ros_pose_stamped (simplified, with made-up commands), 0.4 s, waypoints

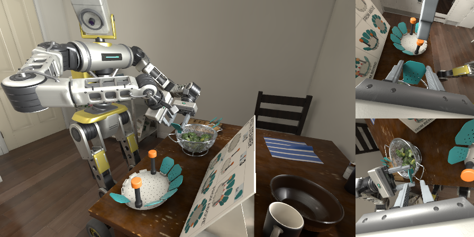R 455 -46 231, -3 65 -76, -2 -76 -65, 28. L 455 20 182, -2 -76 -64, -100 2 0, 57. Base. Camera 796 -573 484, -46 81 -37, 87 49 1
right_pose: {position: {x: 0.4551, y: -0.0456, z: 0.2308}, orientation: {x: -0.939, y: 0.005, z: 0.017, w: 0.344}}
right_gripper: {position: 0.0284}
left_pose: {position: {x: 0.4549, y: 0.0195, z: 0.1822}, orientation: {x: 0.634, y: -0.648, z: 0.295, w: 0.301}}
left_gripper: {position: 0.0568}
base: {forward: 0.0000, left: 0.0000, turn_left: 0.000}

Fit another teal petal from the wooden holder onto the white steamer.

right_pose: {position: {x: 0.4545, y: 0.0171, z: 0.1844}, orientation: {x: -0.939, y: 0.005, z: 0.005, w: 0.344}}
left_pose: {position: {x: 0.4550, y: 0.0196, z: 0.1821}, orientation: {x: 0.635, y: -0.648, z: 0.295, w: 0.301}}
left_gripper: {position: 0.0518}
base: {forward: -0.0001, left: 0.0000, turn_left: -0.001}
